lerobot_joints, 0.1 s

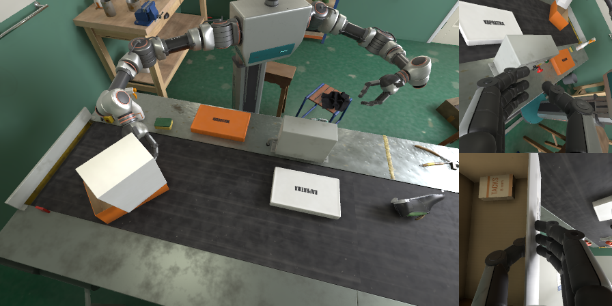R joints 106 93 -108 66 -56 56 33, 546 -724 309, 69 17 -71, -30 95 -5, 0, tips 0 -9 144, 23 6 146, 0 6 145, -23 6 146. L joints 63 56 -58 79 -51 82 -127, 571 252 317, -7 -84 -54, -79 -28 54, 19, tips 0 19 145, 23 -18 147, 0 -18 147, -23 -18 147. Torso joints 717. Base. Camera 1085 -609 1038, -52 20 -83, 36 93 0
{"right_j1.pos": 106.1, "right_j2.pos": 93.3, "right_j3.pos": -107.6, "right_j4.pos": 66.4, "right_j5.pos": -56.3, "right_j6.pos": 56.3, "right_j7.pos": 33.5, "right_grip.pos": 0, "right_thumb_x.pos": 0.0, "right_thumb_y.pos": -9.2, "right_thumb_z.pos": 144.0, "right_index_x.pos": 23.0, "right_index_y.pos": 6.4, "right_index_z.pos": 145.6, "right_middle_x.pos": 0.0, "right_middle_y.pos": 6.2, "right_middle_z.pos": 145.5, "right_ring_x.pos": -23.0, "right_ring_y.pos": 5.9, "right_ring_z.pos": 145.6, "left_j1.pos": 62.8, "left_j2.pos": 56.0, "left_j3.pos": -57.8, "left_j4.pos": 79.3, "left_j5.pos": -50.6, "left_j6.pos": 82.2, "left_j7.pos": -127.4, "left_grip.pos": 15, "left_thumb_x.pos": 0.0, "left_thumb_y.pos": 19.4, "left_thumb_z.pos": 144.8, "left_index_x.pos": 23.0, "left_index_y.pos": -17.7, "left_index_z.pos": 146.5, "left_middle_x.pos": 0.0, "left_middle_y.pos": -17.6, "left_middle_z.pos": 146.5, "left_ring_x.pos": -23.0, "left_ring_y.pos": -17.6, "left_ring_z.pos": 146.7, "t1.pos": 717.0, "forward.pos": 0.0, "left.pos": 0.0, "turn_left.pos": 0.0}

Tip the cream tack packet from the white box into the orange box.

{"right_j1.pos": 105.5, "right_j2.pos": 95.4, "right_j3.pos": -114.8, "right_j4.pos": 65.0, "right_j5.pos": -37.9, "right_j6.pos": 47.3, "right_j7.pos": 19.1, "right_grip.pos": 0, "right_thumb_x.pos": 0.0, "right_thumb_y.pos": 13.5, "right_thumb_z.pos": 130.7, "right_index_x.pos": 23.0, "right_index_y.pos": -4.2, "right_index_z.pos": 141.1, "right_middle_x.pos": 0.0, "right_middle_y.pos": -5.0, "right_middle_z.pos": 140.2, "right_ring_x.pos": -23.0, "right_ring_y.pos": -5.7, "right_ring_z.pos": 140.3, "left_j1.pos": 62.9, "left_j2.pos": 56.0, "left_j3.pos": -57.8, "left_j4.pos": 79.3, "left_j5.pos": -50.6, "left_j6.pos": 82.3, "left_j7.pos": -127.3, "left_grip.pos": 15, "left_thumb_x.pos": 0.0, "left_thumb_y.pos": 20.0, "left_thumb_z.pos": 144.4, "left_index_x.pos": 23.0, "left_index_y.pos": -17.6, "left_index_z.pos": 146.7, "left_middle_x.pos": 0.0, "left_middle_y.pos": -18.3, "left_middle_z.pos": 146.3, "left_ring_x.pos": -23.0, "left_ring_y.pos": -18.0, "left_ring_z.pos": 146.8, "t1.pos": 715.5, "forward.pos": -0.1, "left.pos": 0.1, "turn_left.pos": 0.0}
